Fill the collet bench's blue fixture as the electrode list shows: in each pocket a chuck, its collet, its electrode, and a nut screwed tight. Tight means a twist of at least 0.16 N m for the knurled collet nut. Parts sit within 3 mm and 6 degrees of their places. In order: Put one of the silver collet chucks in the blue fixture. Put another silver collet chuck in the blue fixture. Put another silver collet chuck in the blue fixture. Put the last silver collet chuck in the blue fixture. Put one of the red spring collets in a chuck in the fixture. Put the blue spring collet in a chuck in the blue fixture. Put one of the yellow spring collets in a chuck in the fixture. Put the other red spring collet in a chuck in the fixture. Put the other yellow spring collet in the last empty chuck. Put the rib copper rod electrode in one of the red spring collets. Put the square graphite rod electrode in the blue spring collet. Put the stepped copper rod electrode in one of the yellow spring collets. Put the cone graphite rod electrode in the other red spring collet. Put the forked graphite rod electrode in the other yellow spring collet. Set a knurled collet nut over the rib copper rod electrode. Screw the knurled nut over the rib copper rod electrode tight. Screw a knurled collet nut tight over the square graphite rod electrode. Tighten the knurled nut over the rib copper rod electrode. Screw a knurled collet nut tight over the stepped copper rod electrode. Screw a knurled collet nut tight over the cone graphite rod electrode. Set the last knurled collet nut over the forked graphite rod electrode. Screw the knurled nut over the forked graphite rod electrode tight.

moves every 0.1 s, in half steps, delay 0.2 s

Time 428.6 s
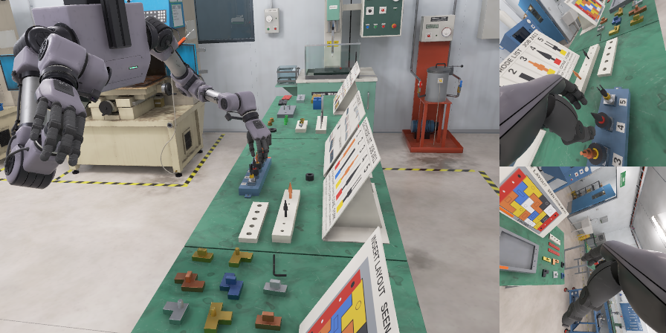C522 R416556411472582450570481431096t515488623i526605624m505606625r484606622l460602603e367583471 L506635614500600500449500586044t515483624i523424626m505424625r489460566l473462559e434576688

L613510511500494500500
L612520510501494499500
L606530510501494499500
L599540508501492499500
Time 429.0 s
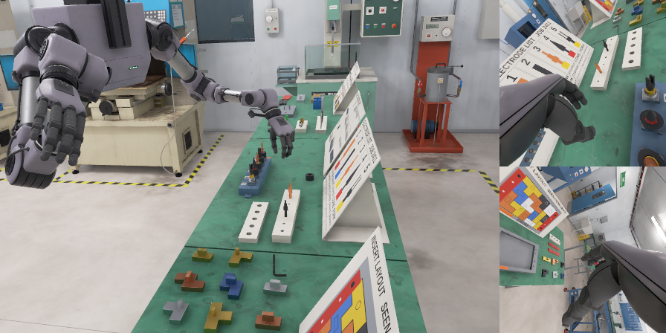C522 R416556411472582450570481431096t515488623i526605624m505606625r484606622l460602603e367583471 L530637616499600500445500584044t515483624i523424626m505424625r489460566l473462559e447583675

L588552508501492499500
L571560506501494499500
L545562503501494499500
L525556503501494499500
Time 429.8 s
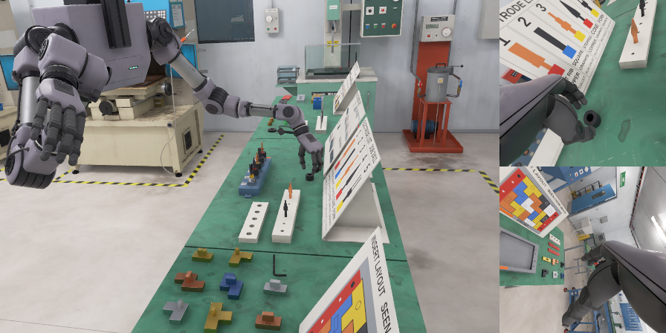C522 R416556411472582450570481431096t515488623i526605624m505606625r484606622l460602603e367583471 L552656618499600500439500579044t515483624i523424626m505424625r489460566l473462559e462589650

hold
hold
hold
L501508499
L501516499497500500500t500499500i500502500m500502500
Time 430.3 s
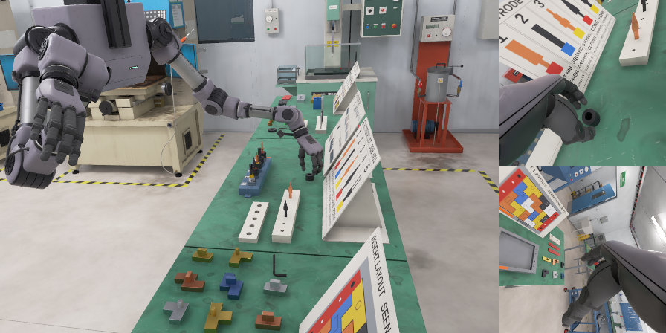C522 R416556411472582450570481431096t515488623i526605624m505606625r484606622l460602603e367583471 L552657618500600501438500579044t515483624i523424626m505424625r489460566l473462559e461590650

L501522499t500496500i499506500m500505500
L500524500
L500518500t500496500i499506500m500505500
L500512500t500496500i499506500m500505500
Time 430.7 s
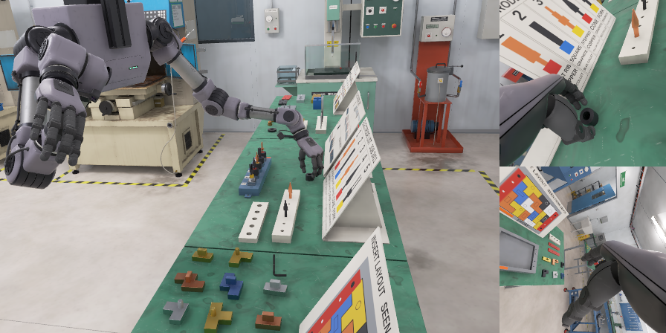C522 R416556411472582450570481431096t515488623i526605624m505606625r484606622l460602603e367583471 L552660618500600499438500579039t515481624i523427626m505427625r489460566l473462559e462590647

Li499506500m500505500
L500502500t500497500i500501500m500505500
Lt500496500m500505500
Lt500501500m500505500
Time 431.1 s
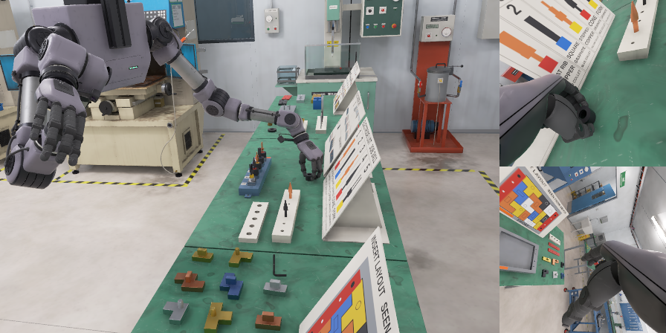C522 R416556411472582450570481431096t515488623i526605624m505606625r484606622l460602603e367583471 L552662617500600499438501579029t515477624i522433626m505433625r489460566l473462559e463590646

Lt500493499i499506499m500503499r500500499
Lt501485497i499511498m500506497r500500497l500500497
Lt502477494i499513497m500509496
Lm500509496r500500497
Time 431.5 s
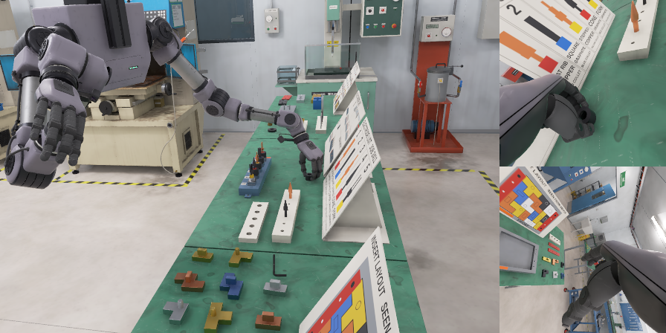C522 R416556411472582450570481431096t515488623i526605624m505606625r484606622l460602603e367583471 L552662617500600499438501579026t515476624i522435626m505435625r489460565l473462559e463590646

Lt501484496i499509497m500508497r500500497l500500498
Ll500500498
L500498500r500500497l500500498
L500486500500494500500i499509498r500500497l500500498
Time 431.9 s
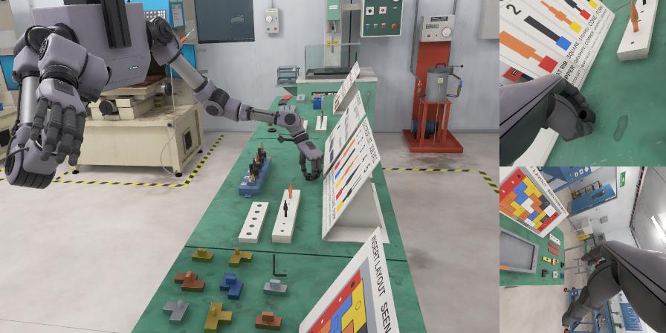C522 R416556411472582450570481431096t515488623i526605624m505606625r484606622l460602603e367583471 L552662617500600499438501579025t515475624i522435625m505435625r489460561l473462555e463590646

L500468500500486500500
L493444499500480500500r500499497l500499498
L482426493500474500500t501483496l500499498
L460416486500472500500t502481495i499511497m500509497
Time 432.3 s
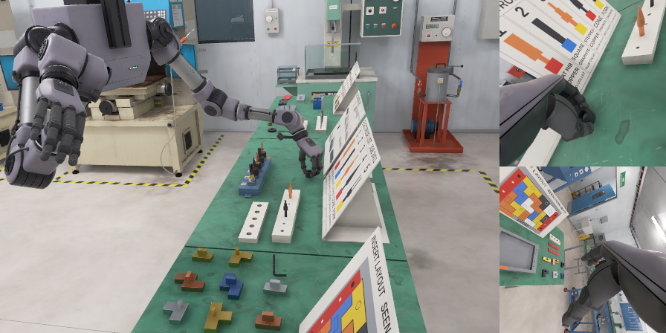C522 R416556411472582450570481431096t515488623i526605624m505606625r484606622l460602603e366583471 L552656617500600499431500573025t515475624i522435626m505435625r488459558l473462553e459591651

L442418479500472500500t502479494i499512496m500510496r500499499l500499499
L426428472500472500500t502478493m500511496l500499499
L414438467500472500500r500499499
L405454465499472501500l500499499
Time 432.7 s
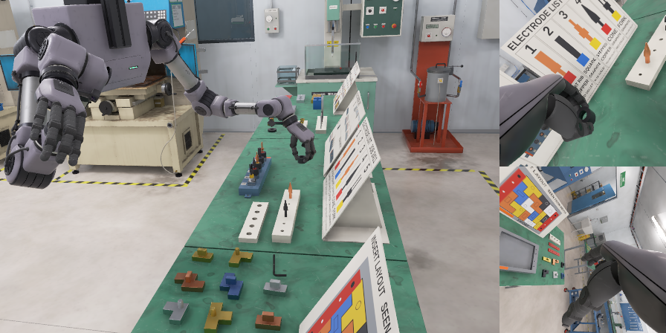C522 R416556411472582450570481431096t515488623i526605624m505606625r484606622l460602603e366583470 L541638613501600500418501557025t515475624i522436626m505435625r488458556l472461552e446593661

L404466463499474501500
L402474462500474503500
L398482460500472503500
L401490463501472501500
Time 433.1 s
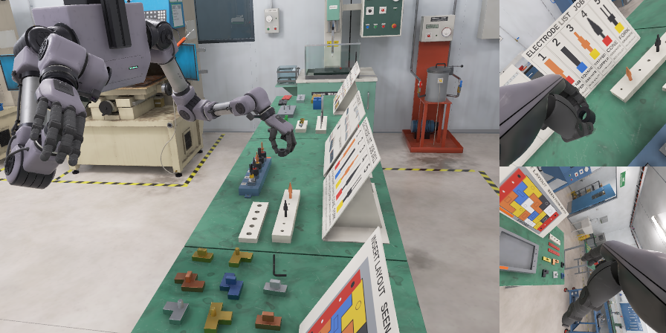C522 R416556411472582450570481431096t515488623i526605624m505606625r484606622l460602603e366583471 L520630606501600499408501539025t515475624i522436626m505435625r488457556l472460551e429599657

L411498467501472501500
L425504473501472501500
L442510479500474503500
L462512484501478501500
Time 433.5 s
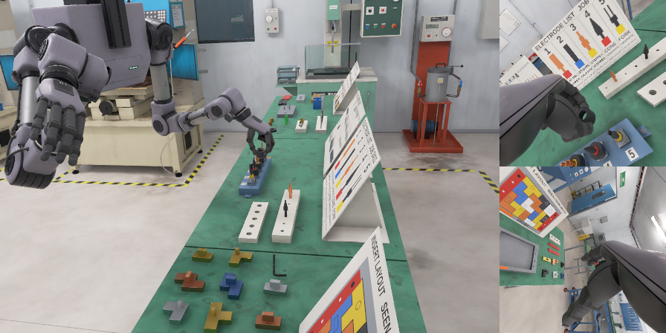C522 R416556411472582450570481431096t515488623i526605624m505606625r484606622l460602603e367583471 L501628599501600499402501518025t515475624i522436626m505435625r488457556l472460551e406606634

L480510492501486501500
L490508496500492500500
L496506499500496500500
hold
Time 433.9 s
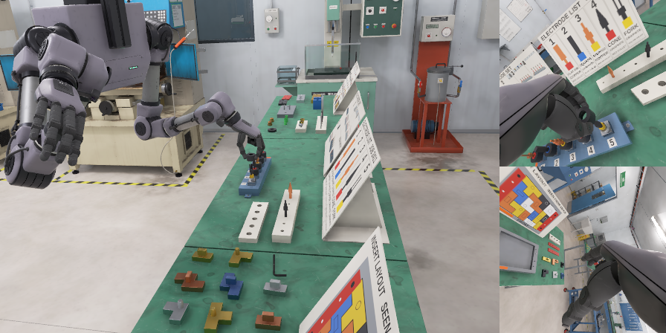C522 R416556411472582450570481431096t515488623i526605624m505606625r484606622l460602603e367583471 L495630597501600500400501506025t515475624i522436626m505435625r488457556l472460551e397605623

Lt503478494
hold
hold
hold
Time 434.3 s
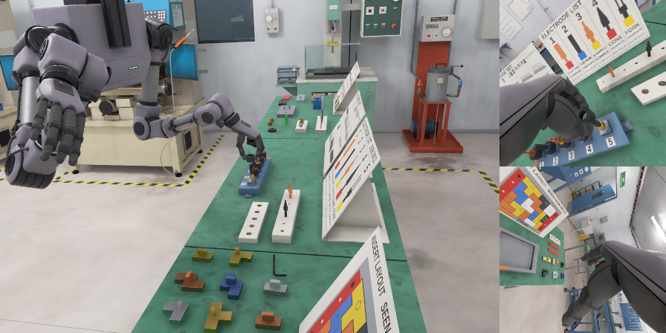C522 R416556411472582450570481431096t515488623i526605624m505606625r484606622l460602603e367583471 L495631597501600500400501505025t515475624i522436626m505435625r488457556l472460551e396605623

L500504500
L500510500501500501500
L500516500
L500518500
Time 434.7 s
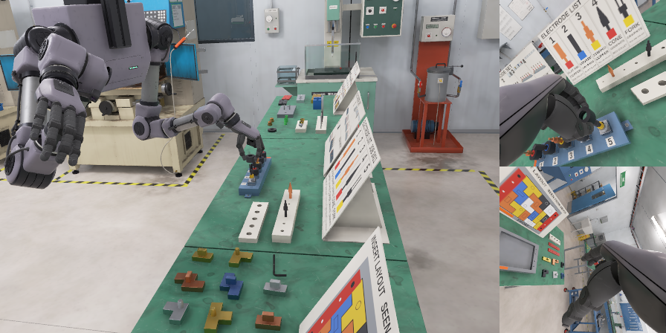C522 R416556411472582450570481431096t515488623i526605624m505606625r484606622l460602603e367583471 L495632597500600500400500505025t515475624i522436626m505436625r488457556l472460551e396605623

L500520500
L500520500
L500518500
L500518500
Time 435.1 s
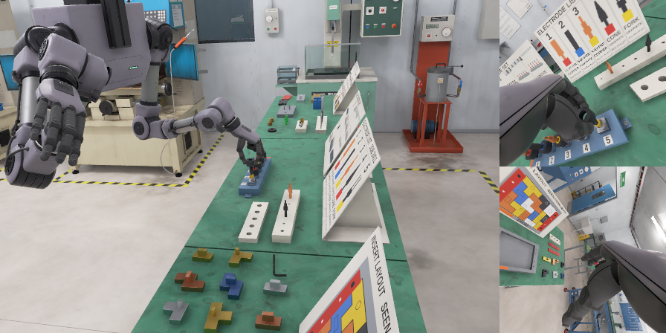C522 R416556411472582450570481431096t515488623i526605624m505606625r484606622l460602603e367583471 L495636597500600500400500505025t515475624i522436626m505436625r488457556l472460551e396605624

L500516500
L500512500
L500508500
hold
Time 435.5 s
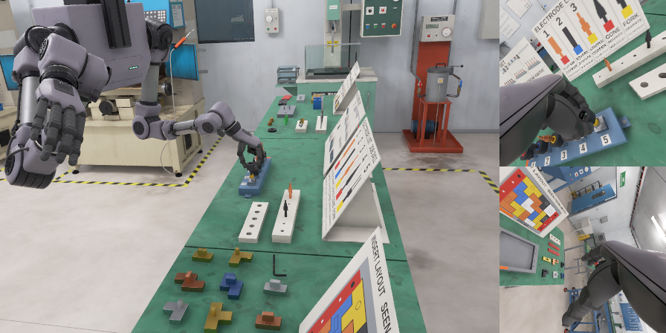C522 R416556411472582450570481431096t515488623i526605624m505606625r484606622l460602603e367583471 L495640597500600500400500505025t515475624i522436626m505436625r488457556l472460551e395604625

hold
hold
L500508500
L500518500
L500524500
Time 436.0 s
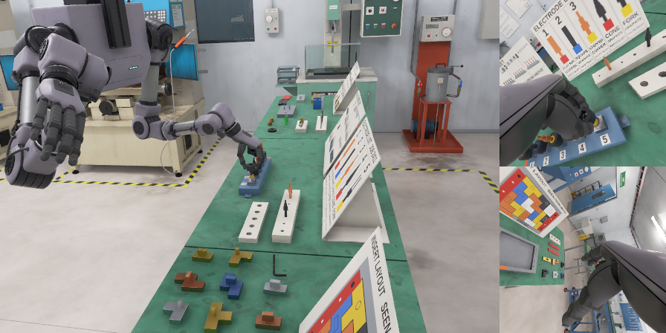C522 R416556411472582450570481431096t515488623i526605624m505606625r484606622l460602603e367583471 L495641597500600500400500505025t515475624i522436626m505436625r488457556l472460551e395604625

L500526500
L500526500
L499524501
L499518501
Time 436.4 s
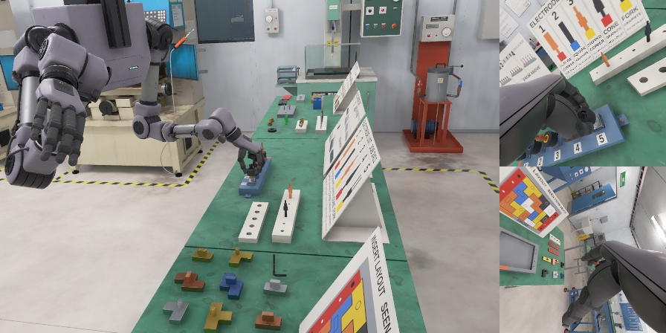C522 R416556411472582450570481431096t515488623i526605624m505606625r484606622l460602603e367583471 L495646597500600500400500505025t515475624i522436626m505436625r488457556l472460551e395604626

L500514500
L500510500
L500506500
hold
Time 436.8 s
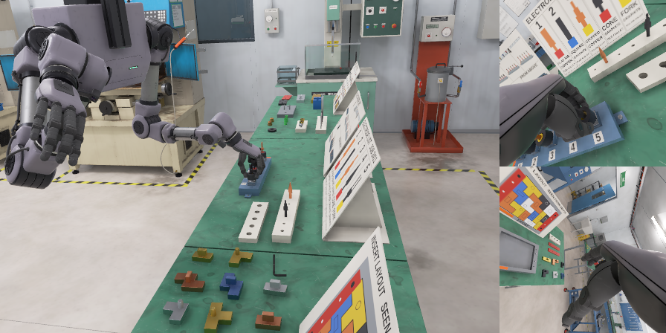C522 R416556411472582450570481431096t515488623i526605624m505606625r484606622l460602603e367583471 L495650597500600500400500505025t515475624i522436625m505436625r488457556l472460551e395604627

hold
L499500499500522500500t503479494m500509496
L499502499500550500500
L499502501500576500500t503480495i499510497
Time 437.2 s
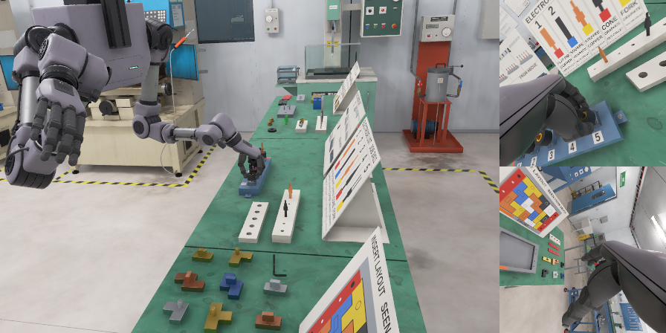C522 R416556411472582450570481431096t515488623i526605624m505606625r484606622l460602603e367583471 L495650597500600500401500512025t515475624i522436625m505436625r488457556l472460551e395604629

L497502500499598501500t502481495m500508497
L497502500499608501500
L496502501499610501500t501481495m500507497
L496502501499610501500
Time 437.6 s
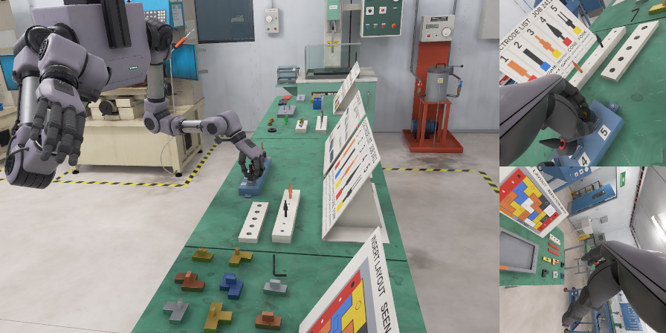C522 R416556411472582450570481431096t515488623i526605624m505606625r484606622l460602603e367583471 L495650596500600501429500570025t517476624i522436625m505436625r488457556l472460551e406602650

L497502503500608503500
L497502503500610503500
L497502503499602501500t500486497i499507498m500506498
L499500504499564501500t500495499i500502499m500502499
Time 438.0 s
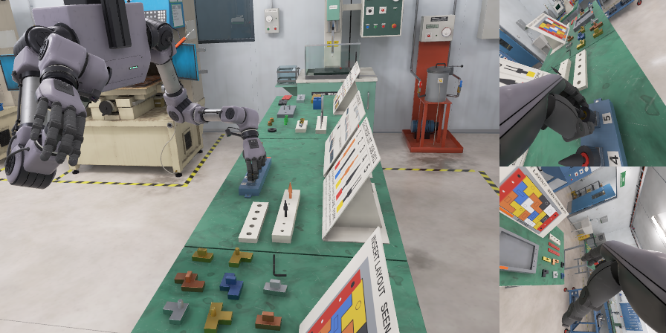C522 R416556411472582450570481431096t515488623i526605624m505606625r484606622l460602603e367583471 L494650597501600501502499600025t516475624i522436625m505436625r488457556l472460551e428598661

L499500504500516503500t500501500i500499500m500499500
L500502506501458501500
L500502506501414501500t500501500
L499502504500394500500t500501500i500499500m500500499
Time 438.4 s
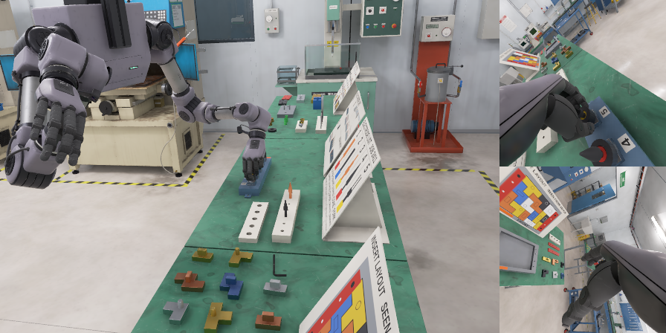C522 R416556411472582450570481431096t515488623i526605624m505606625r484606622l460602603e367583471 L495650597500600500517500598028t516477624i522434626m505433625r488457556l472460551e432598660

L500500503499390499500t500503500i500498500m500499500
L500500500500388497500t500504500i501494500m500495500r500501503l500501502
L499500499501390499500t500502500i501493499m500495500r500502506l500501504
L499500499501388499500t499500500m500496499r500502508l500501504
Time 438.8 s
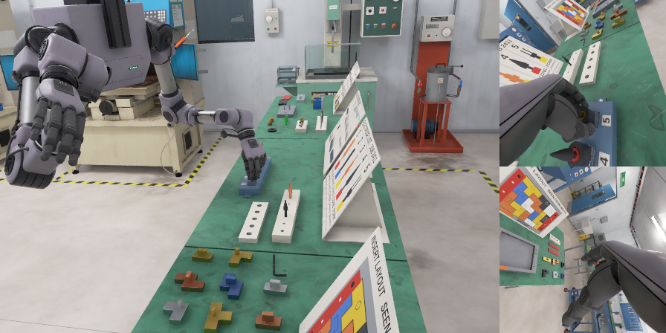C522 R416556411472582450570481431096t515488623i526605624m505606625r484606622l460602603e366583470 L494650598499600500442500582034t516479624i522431626m505430626r488458556l472460551e411600657

L501498499501394499500t499497500i500500499m500502500r500501508l501502507
L500498497501410499500t499494500i500499500m500504500
L500498497503438497500i500499500
L500498500503486497500t500495500i500498501m500505500
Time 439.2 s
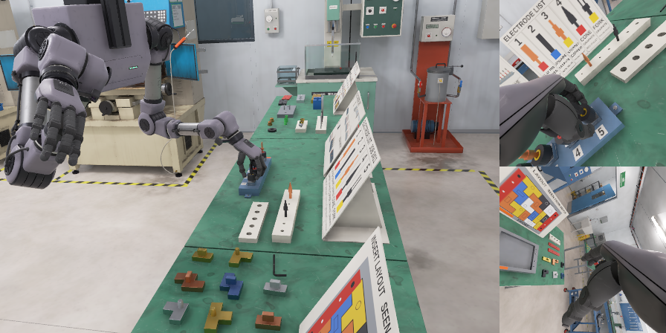C522 R416556411472582449570481431096t515488623i526605624m505606625r484606622l460602603e366583471 L494650597499600499402499521034t515477624i523427625m505429625r489460565l473462558e396604633

L500500500501534499500t500496500m500505500
L500500503500574500500t500496500m500499500
L500500503500598500500t500498499i500502499m500501499
L501500501500608500500t501492498i500505499m500505498r500500498l500500499
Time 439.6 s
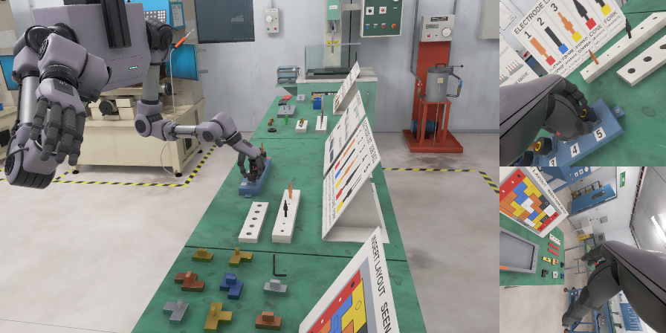C522 R416556411472582450570481431096t515488623i526605624m505606625r484606622l460602603e367583471 L494650597500600501407499537030t515473625i523424626m505432626r489460566l473463559e398604638

L501500499499610501500t501487496i499508499m500510497r500500497l500500497
L500498500497608503500t501485496i499507499m500510497
L500498500497612503500t501485496m500510497r500500497
L500498500499610501500i500505499m500510497r500500497l500500498
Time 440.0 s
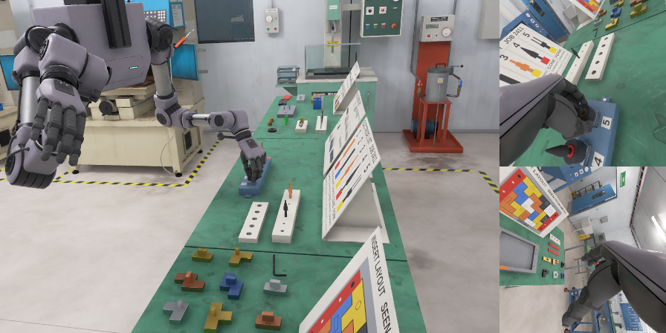C522 R416556411472582450570481431096t515488623i526605624m505606625r484606622l460602603e367583471 L494650598501600501462499593026t515471624i523429625m505432625r489460564l473463557e417599660

L500498500499604501500t500489497i500504499m500508498r500500498
L500498500497564503500t500496499i500501500m500502499r500500501l500500499
L500500500499516504500t500501500i500499500m500499500r500500502l500500501
L497500500501458501500
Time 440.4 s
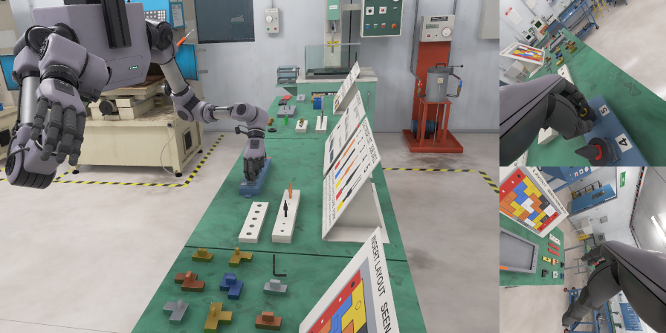C522 R416556411472582450570481431096t515488623i526605624m505606625r484606622l460602603e367583471 L495650598501600500529500596026t515471624i523429625m505432625r489460561l473463555e434597659

L496500499501414501500t500501500i500499500m500499500
L494500500500392500500i500499500m500499500
L499500499499390499500t500502500i500498500m500498500
L500500497499388499500i500499500
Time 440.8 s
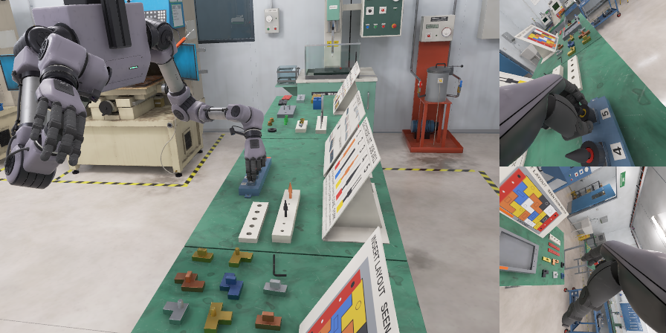C522 R416556411472582450570481431096t515488623i526605624m505606625r484606622l460602603e366583471 L494650598499600501479499598030t515473624i523428625m505429626r489459563l473463556e423598662

L499500499500390497500
L499498499501388499500t500503500i500501500m500499500r500500501l500500501
L499498496501394499500t500499500m500502499r500500503l500500503
L500498497503412497500t500496500i500504500m500505499
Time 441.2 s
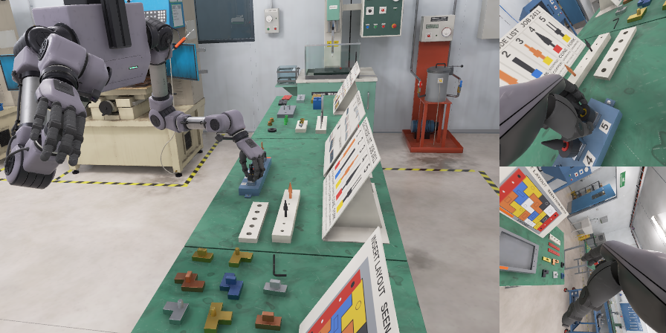C522 R416556411472582450570481431096t515488623i526605624m505606625r484606622l460602603e366583471 L494650598499600500414499552033t515475624i523427625m505428626r489460563l473463556e401603645

L500500497503436497500t500496500m500505500
L501500499501464499500t500496500i500504500m500504500
Lt500501500i500504500m500499500
L500500500501498499500
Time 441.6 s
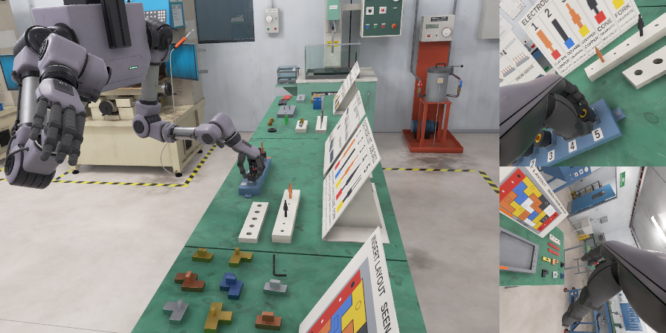C522 R416556411472582450570481431096t515488623i526605624m505606625r484606622l460602603e366583471 L494650597499600499400499506028t514474625i523430625m505431626r489459566l473463559e394604628

Lt501495499i500501500m500503499
L500500500500504500500t501488497i500502499m500506498r500500498l500500498
L500500503500522500500t501491498m500505499r500500497
L500500503500548500500t501490498i500504499m500505499l500500497
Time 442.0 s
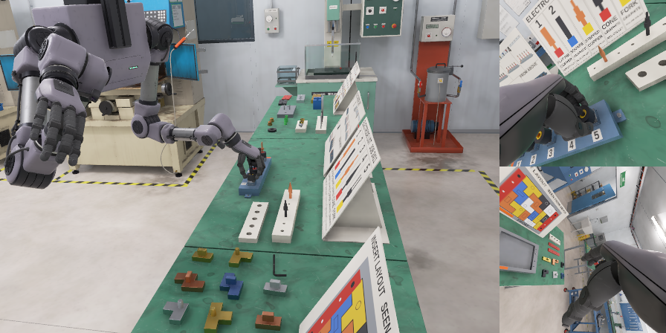C522 R416556411472582450570481431096t515488623i526605624m505606625r484606622l460602603e367583471 L494650597500600500400500506027t515473624i522431625m505432625r489459566l473463559e394604627

L500500503500576500500t501490498i500505499m500506499r500500497
L501500501500598500500t500488497i500506499m500507498r500500497l500500498
L501500501500610500500t500486497i499507499l500500498
L501500501499610501500t500484495i499507498m500508497r500500497l500500498
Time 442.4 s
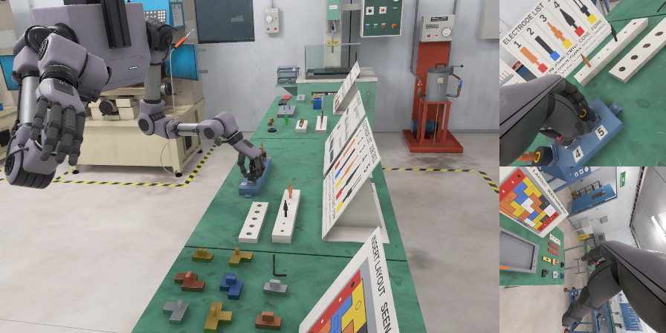C522 R416556411472582450570481431096t515488623i526605624m505606625r484606622l460602603e367583471 L494650597500600501416500554026t515473624i522431625m505432625r489459562l473463556e401603644

L501500501499612501500i499508498l500499498
L500500503499612501500r500499497l500499498
L501500501499612501500l500499498
L501498501500602503500t501488497i500505499m500506498
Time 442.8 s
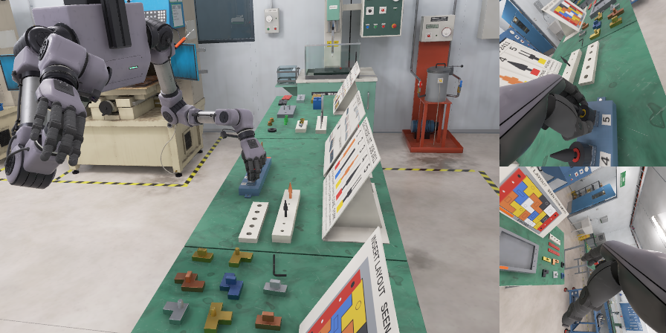C522 R416556411472582450570481431096t515488623i526605624m505606625r484606622l460602603e367583471 L494650597501600501482499598025t515472624i522432625m505432625r488459559l473462553e423598662

L501498501500564503500t500496499i500502499m500502499r500501501l500500501
L500500500499514501500t500501500i500499500m500500501
L499500501499458501500m500499500
L497500500501414501500t500501500i500499500m500499500
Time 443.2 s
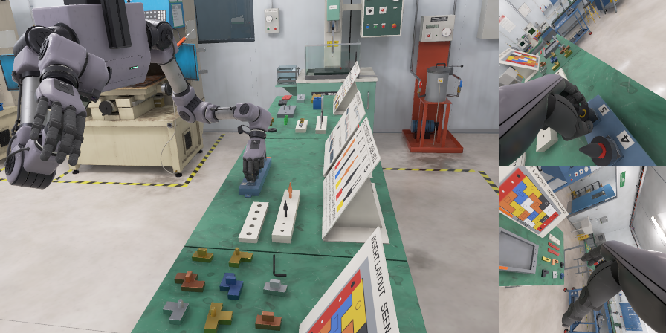C522 R416556411472582450570481431096t515488623i526605624m505606625r484606622l460602603e367583471 L495650597501600500528500596027t515473624i522431625m505431625r488459558l473462553e434598659

L497500500500394500500i500499500m500499499
L497500497499390499500t500503500i500497500m500498499
L499500499499392499500
L499500499501392499500t500502500i500499500
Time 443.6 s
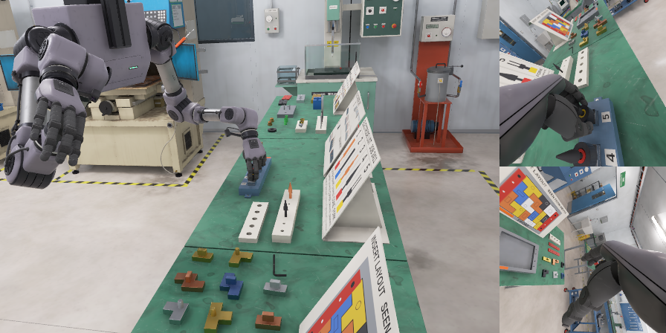C522 R416556411472582450570481431096t515488623i526605624m505606625r484606622l460602603e366583470 L494650598499600500459499591031t515475624i523429625m505429625r489460559l473462554e417599660

L499500499501390499500t500502500r500500502l500501501
L500500497501394499500t500499500m500501500r500500508l500501506
L500498497501414499500t500496500i500503500m500504500
L500498497503438497500i500503500r500500505
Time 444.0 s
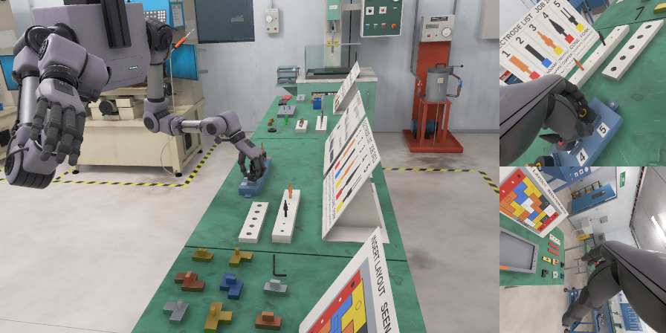C522 R416556411472582450570481431096t515488623i526605624m505606625r484606622l460602603e366583471 L494650597499600499406499535034t515477624i523428625m505428625r489460561l473462555e398604638

L500500500503486497500t500496500i500503500m500504500
L500502500501534499500t500497500i500504500m500504500
L500500503500574500500i500501500m500501500
L499500501500598500500t501491498i500504499m500503499r500500498l500500498
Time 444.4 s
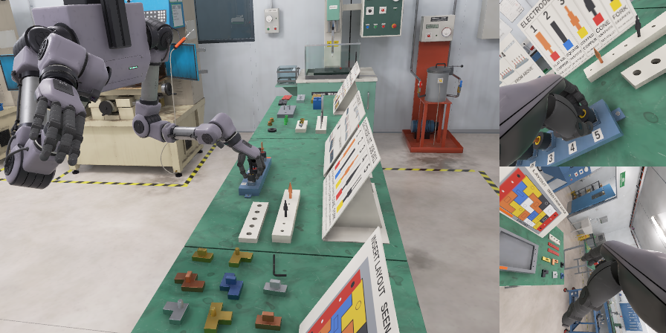C522 R416556411472582450570481431096t515488623i526605624m505606625r484606622l460602603e367583471 L494650597500600500402500522028t515474624i523430625m505432625r489460566l473462560e395604633

L500500503500610500500t502485496i500507499m500505498r500500497
L500500503499612501500t501485495i499508498m500506497l500500497
L500500500499610501500t501485495i499509498m500508497r500500497
L500500500499610501500t501485496r500500497l500500498
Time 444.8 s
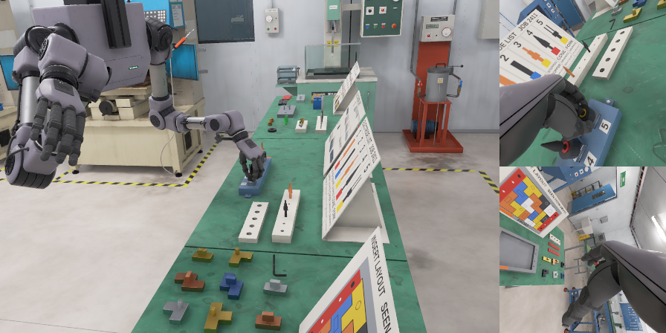C522 R416556411472582450570481431096t515488623i526605624m505606625r484606622l460602603e367583471 L494650598501600501445500583025t515471624i523430625m505432625r489460563l473462558e411601657

L500500500500610503500m500508498l500500498
L500498500500604503500t501489498i500506499m500506499
L500498500497564503500t500496499i500502500m500502500r500500501l500500501
L499500501499514501500t500500499i500499500m500499500
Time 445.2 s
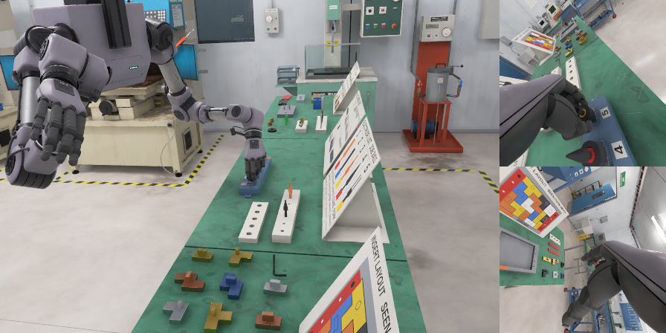C522 R416556411472582450570481431096t515488623i526605624m505606625r484606622l460602603e367583471 L495650598501600501521499598025t515472624i522431625m505432625r489460561l473462555e432598660

L499500501501458501500t500500499
L497500500501414501500t500501500i500499500m500499500
L497500500500394500500i500499500m500499499
L497500497499390499500t501502500i500498500m500498499
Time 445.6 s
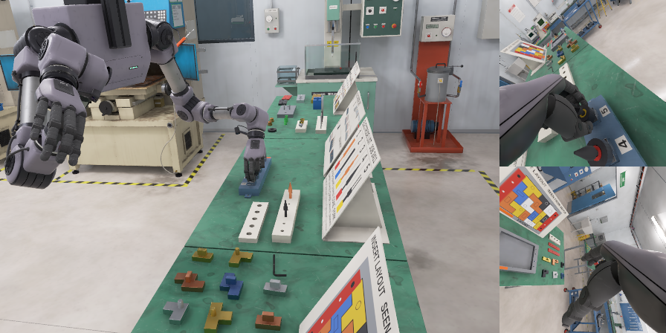C522 R416556411472582450570481431096t515488623i526605624m505606625r484606622l460602603e366583471 L495650598500600501499499600029t515473624i523429625m505430625r489460562l473462557e428597662

L499500496499390499500
L499500499499390499500t500501500i500499500
L499500499501388499500t500501500i500501500m500500501r500500501
L500498497501394499500t500500501m500499501r500500504l500500503
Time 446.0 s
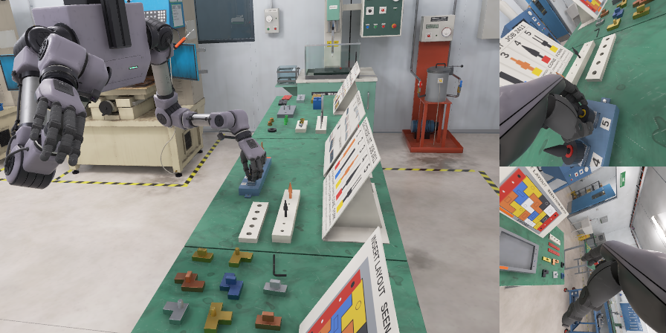C522 R416556411472582450570481431096t515488623i526605624m505606625r484606622l460602603e366583471 L494650597499600500427499568032t515475624i523427625m505429624r489460562l473462557e406602651

L500498497503414497500t500497501i500505500m500503501
L500498497503436497500m500504500
L500498497501462499500t500495500i500505500
L500500500501486499500t500498500i500501500m500501500
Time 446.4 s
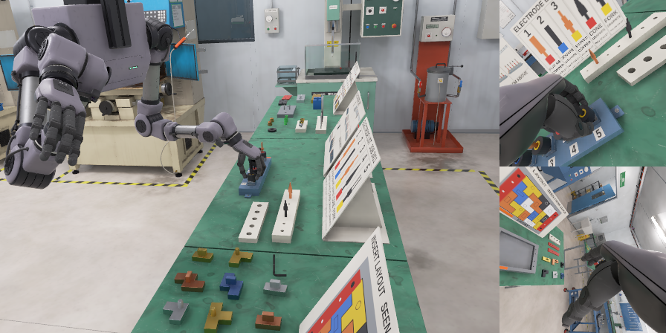C522 R416556411472582450570481431096t515488623i526605624m505606625r484606622l460602603e366583471 L494650597499600500401499511029t515474625i523430625m505430625r489460566l473462559e395604629

Lt501492498i500503499m500503499r500500499l500500499
Lt501486496i500505499m500506498r500500497l500500497
L500500500500504500500t501482494i499508498m500508497
L501500501500524500500t501483495r500500497
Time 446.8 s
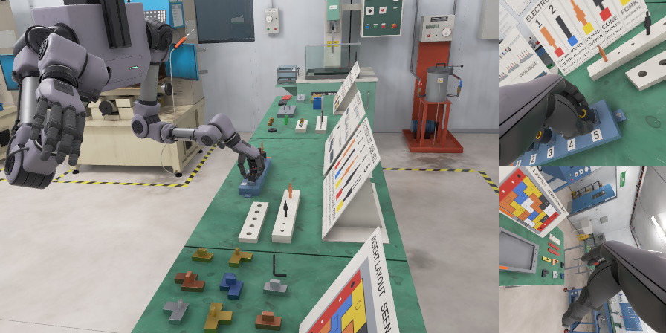C522 R416556411472582450570481431096t515488623i526605624m505606625r484606622l460602603e367583471 L494650597500600500400500505026t515472625i522431625m505431625r489460565l473462559e394604627

L501500501500548500500i499509498m500509497r500500497l500500498
L500500503500576500500l500500498
L500500503500598500500r500500497l500500498
L501500504500608500500r500499497l500500498
